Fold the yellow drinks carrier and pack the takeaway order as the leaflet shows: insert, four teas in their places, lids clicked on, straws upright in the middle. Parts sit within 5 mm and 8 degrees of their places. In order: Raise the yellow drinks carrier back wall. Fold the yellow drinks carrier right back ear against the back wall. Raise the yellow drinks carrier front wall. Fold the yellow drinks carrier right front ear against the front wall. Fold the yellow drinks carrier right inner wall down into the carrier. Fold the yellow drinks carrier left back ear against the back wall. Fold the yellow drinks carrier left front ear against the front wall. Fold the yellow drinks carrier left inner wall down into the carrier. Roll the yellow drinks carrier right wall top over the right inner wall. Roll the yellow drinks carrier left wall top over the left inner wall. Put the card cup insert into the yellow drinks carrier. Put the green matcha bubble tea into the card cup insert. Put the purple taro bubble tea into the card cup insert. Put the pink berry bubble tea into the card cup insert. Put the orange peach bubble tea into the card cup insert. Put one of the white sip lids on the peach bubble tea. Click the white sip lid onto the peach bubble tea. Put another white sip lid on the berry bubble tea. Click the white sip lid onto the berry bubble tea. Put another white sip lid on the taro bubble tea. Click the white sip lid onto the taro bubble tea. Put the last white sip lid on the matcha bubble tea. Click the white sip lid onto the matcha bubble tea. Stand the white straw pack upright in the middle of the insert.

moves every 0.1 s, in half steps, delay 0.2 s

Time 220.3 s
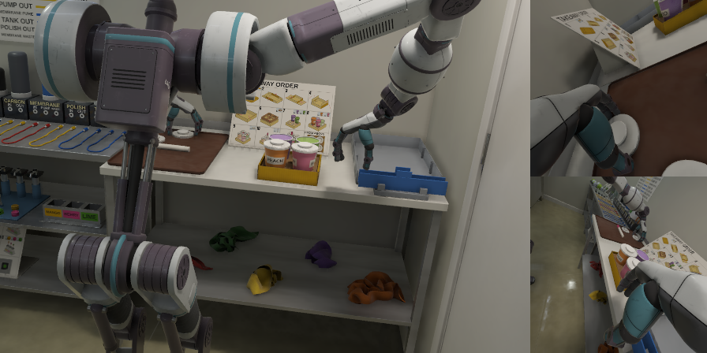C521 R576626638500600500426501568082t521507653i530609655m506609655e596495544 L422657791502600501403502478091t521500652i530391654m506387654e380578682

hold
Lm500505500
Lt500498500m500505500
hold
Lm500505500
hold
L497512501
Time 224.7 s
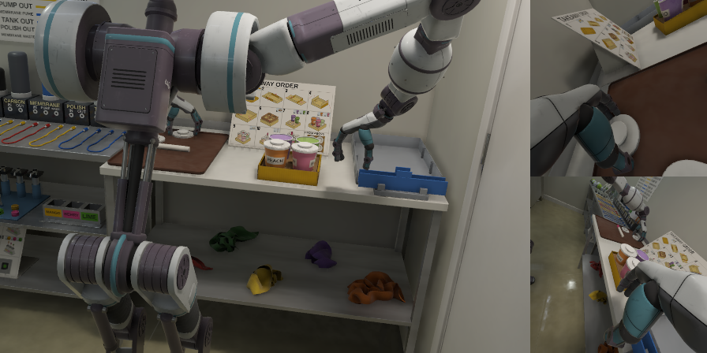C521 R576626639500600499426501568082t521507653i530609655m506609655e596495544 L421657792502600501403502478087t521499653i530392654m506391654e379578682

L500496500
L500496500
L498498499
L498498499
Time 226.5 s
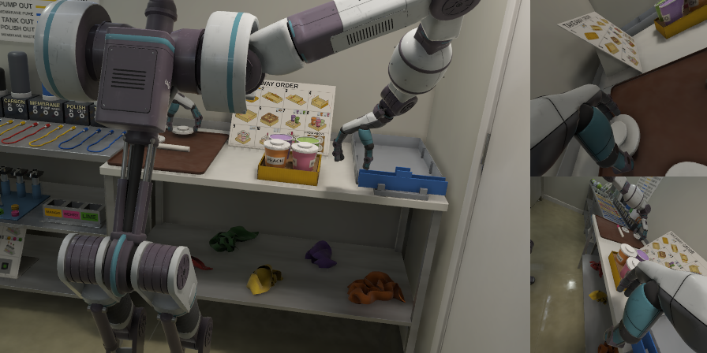C521 R576626639500600499426501568082t521507653i530609655m506609655e596495544 L421652792502600501403502478086t521499653i530393654m506391654e374577682

L515482488500498500500
L533462474500494500500t502491501
L554452456500492500500
L572454442501488498500
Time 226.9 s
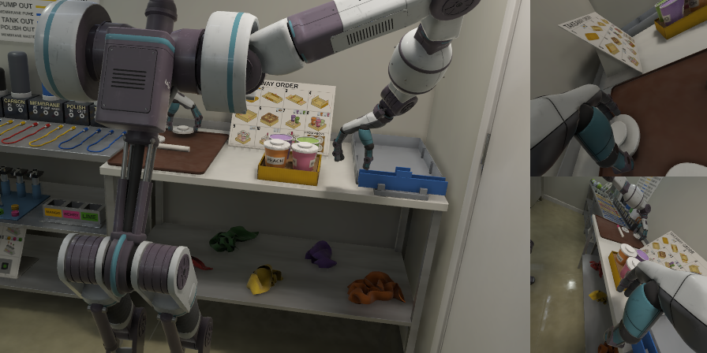C521 R577626639500600499426501568082t521507653i530609655m506609655e596495544 L423651791502600501403502477086t521499653i530393654m506391654e371578682

L586458431501488498500
L588460428499486497500e445492489
L590458429499486497500e463482495
L587460430499486497500e475480498
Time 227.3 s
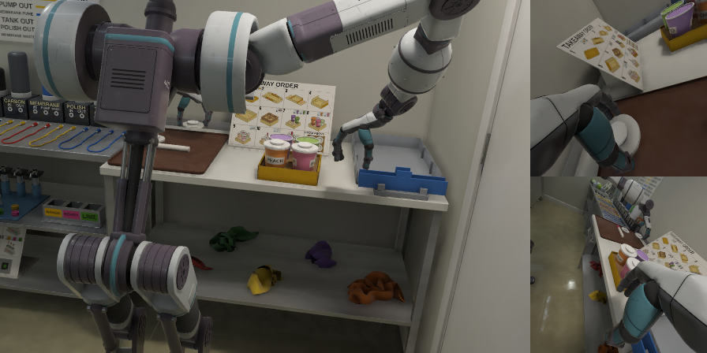C521 R576626638500600500426501568082t521507653i530609655m506609655e596495544 L436642780501600501405501470086t522499653i530393654m506392655e354579678

L590458429499488497500
L587460430499486497500
L590460429499486497500t499491501
L589460431498486499500e514476511
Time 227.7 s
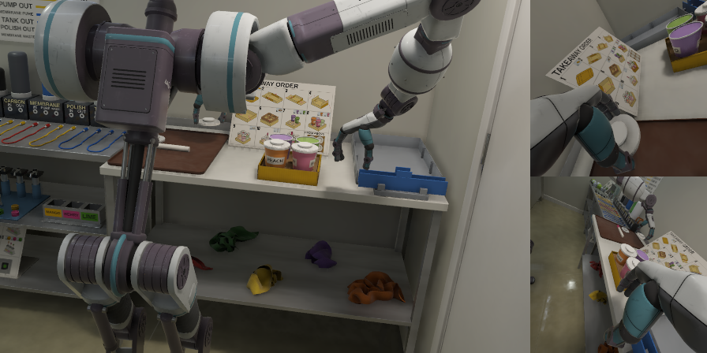C521 R576626639500600499426501568082t521507653i530609655m506609655e596495544 L454634766501600501408502461086t522499653i530393654m506392655e348575678

L589456431498488499500e524472515
L589458431500488500500e529474514
L590464429500486500500e536482514
L591472427500486500500e545486514
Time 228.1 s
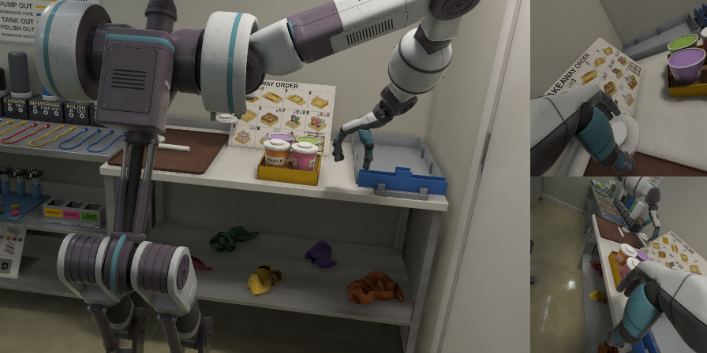C521 R576626639500600499426501568082t521507653i530609655m506609655e596495544 L472625752502600501413502451086t521499653i530393654m506391655e350571680

L593482428498486499500e555494514
L595486428501488498500e561496512
L595496425500488500500e566502511
L592500426500486500500e572504510
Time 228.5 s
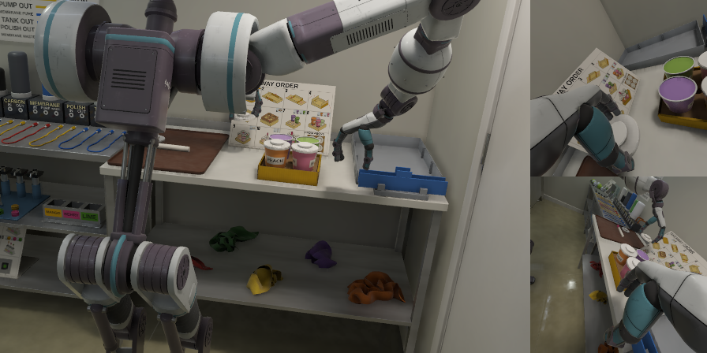C521 R576626638500600499426501568082t521507653i530609655m506609655e596494544 L488620739501600501417502444086t521499653i530393654m506391655e359568683

L582500434500486500500e570506506
L570498445501488498500e562504503
L543500466501492498500
L516500486500496500500
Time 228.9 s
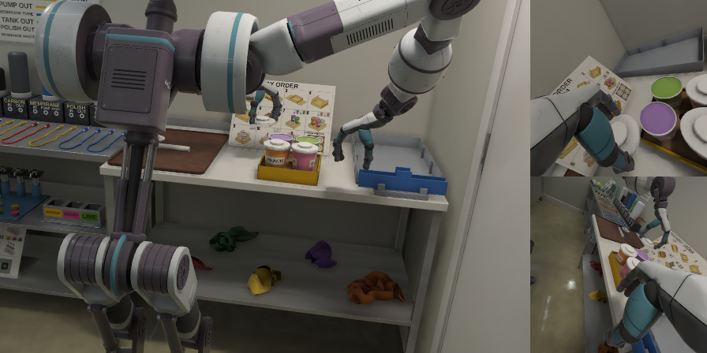C521 R576626639500600499426501568082t521507653i530609655m506609655e596494544 L509619722501600501424502435086t521499653i530393654m506391655e373568684

L500500500
hold
hold
hold
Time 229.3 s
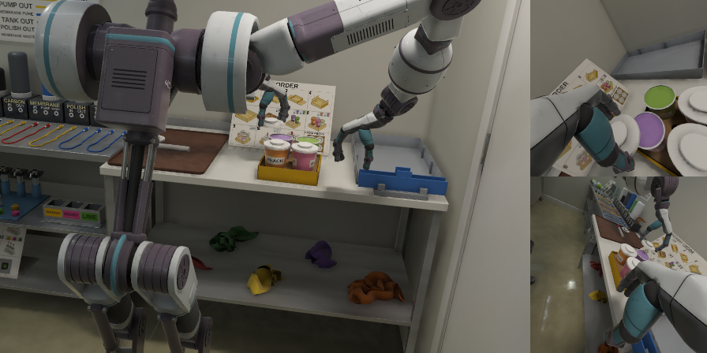C521 R576626639500600499426501568082t521507653i530609655m506609655e596495544 L514619718501600501426502432086t521499653i530393654m506391655e378569685

L523508479
L544514459
L554520451
L547520459
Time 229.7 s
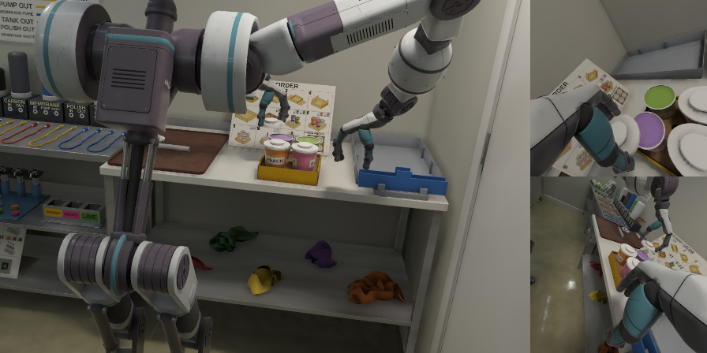C521 R576626639500600499426501568082t521507653i530609655m506609655e596495544 L515619717502600501427502432086t521499653i530393654m506391655e379569685

L528526475e525510497
L509532489
L500530500
L498526499t501493500i499504500
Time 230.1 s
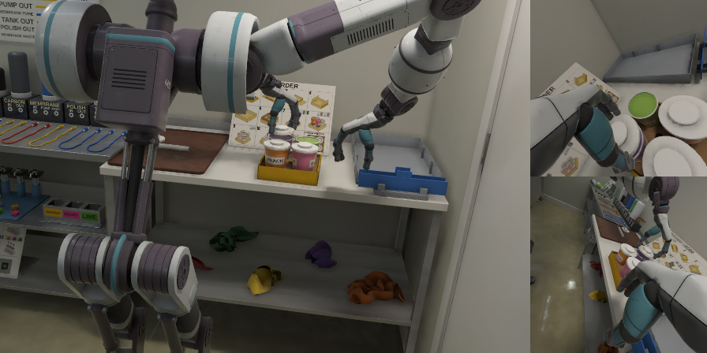C521 R577626638500600499426501568082t521507653i530609655m506609655e596494544 L525624708501600501426502432086t521499653i530393654m506391655e388572684

L500514500t500498500i500501500m500501500
Lt500501500i500499500m500499500
hold
Li500499500m500498500
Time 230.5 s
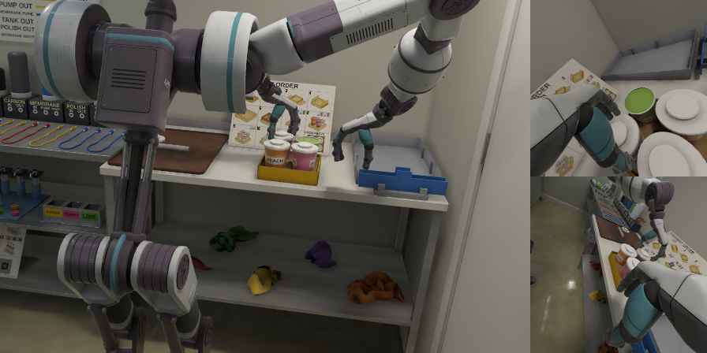C521 R576626639500600499426501568082t521507653i530609655m506609655e596495544 L524629708501600501426502432087t521500653i530393654m506392655e388575683

Lt500501500i500498500
Lt500502500i500497500m500497500
Lt500503500
Lt500501500i500497500m500497500
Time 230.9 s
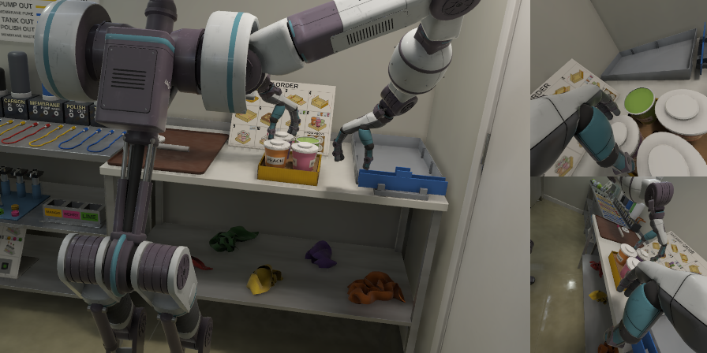C521 R576626638500600499426501568082t521507653i530609655m506609655e596495544 L524629708501600501426502432090t521501653i530391654m506390655e388575683

Li500495500m500496500
Lt500498500
Lt500498500
Lt500497500
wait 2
L498474499t500501500i499498500m500498500
L494450494498500503500i499497500m500497500
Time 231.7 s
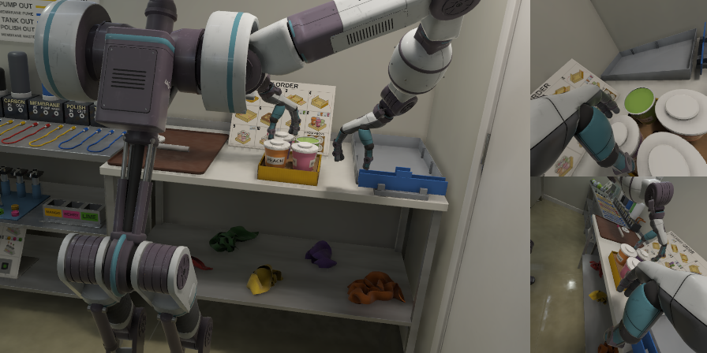C521 R576626639500600499426501568082t521507653i530609655m506609655e596495544 L524629708501600501426502432096t521501653i530385654m506384655e388575683

L478446479492500509500e494458510
L460466463486500515500i500499500m500499500e487462509
L450480456484500518500
L451488457484500518500
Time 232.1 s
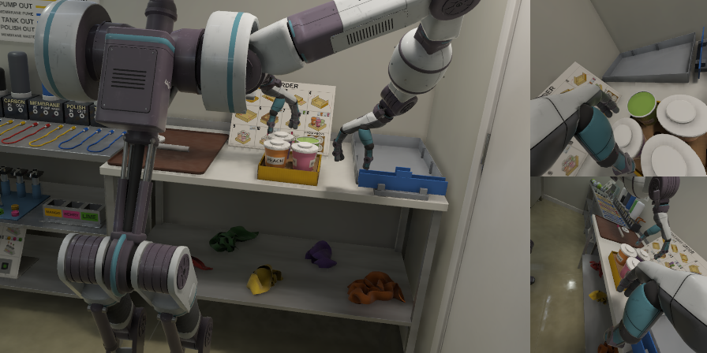C521 R576626639500600499426501568082t521507653i530609655m506609655e596495544 L523621706499600499426499432099t521502653i530382654m506382655e387570684

L469508471487500513500
L487526487
L498534496
L500530500
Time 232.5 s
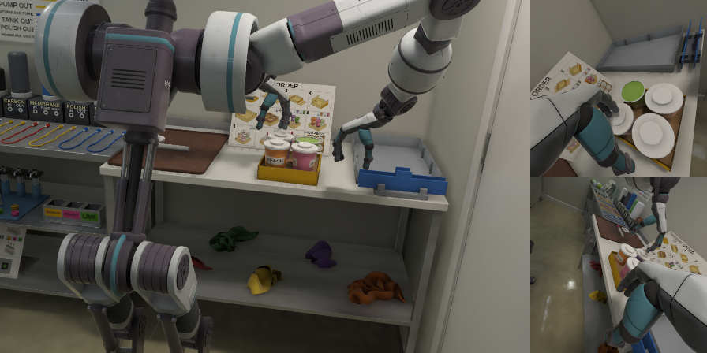C521 R576626638500600499426501568082t521507653i530609655m506609655e596495544 L513619698489599490427485433099t521502653i530382654m506382655e384567685

L498530499
L498538499498500503500
L498538499
Lm500498501
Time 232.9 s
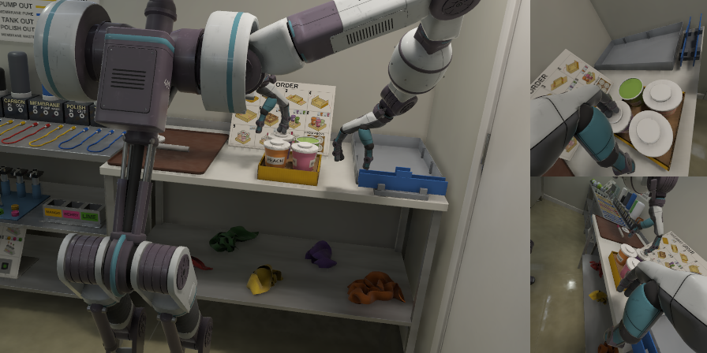C521 R576626638500600500426501568082t521507653i530609655m506609655e596495544 L513622698489599490427486433098t521502653i530383654m506383654e383569685

hold
Lm500497502
L499528502i501499501
L499506502i501498501m501496502e517484503
